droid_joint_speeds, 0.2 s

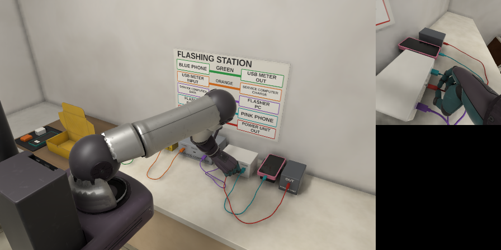R joints 26 82 44 81 69 -66 -12, 649 -78 966, 39 5 -92, -4 -100 -7, 0, tips 17 37 106, 19 56 107, 7 45 63, -10 43 57, -22 42 52. Torso joints 936. Base. Camera -258 -480 1723, 73 50 -47, 56 -83 -2

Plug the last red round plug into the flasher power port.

[0.00, 0.00, 0.00, 0.00, 0.00, 0.00, 0.00, 1.00, 0.002, 0.019, -0.009, 0.002, -0.015, -0.009, 0.000, 0.000, 0.000, 0.000, 0.000, 0.000, 0.000, 0.000, 0.000, 0.000, 0.000, 0.000, 0.00]
